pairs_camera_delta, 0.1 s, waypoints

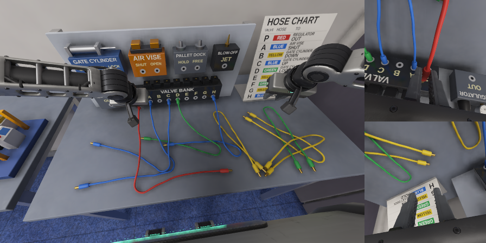R 327 -91 496, 11 15 98, -98 -17 14, 30. L -170 -64 536, -3 12 99, -100 6 -4, 13. Base. Head -7 52. Camera 513, 0 -62 -79

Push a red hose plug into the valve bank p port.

R: position x=+0 y=+0 z=+0 | L: position x=-20 y=+5 z=+78 rotation rx=+0.1 ry=-1.2 rz=-1.5 grip=-13 | base forward=+1 left=+0 turn_left=+0.0 | head pan=+0.0 tilt=-0.2
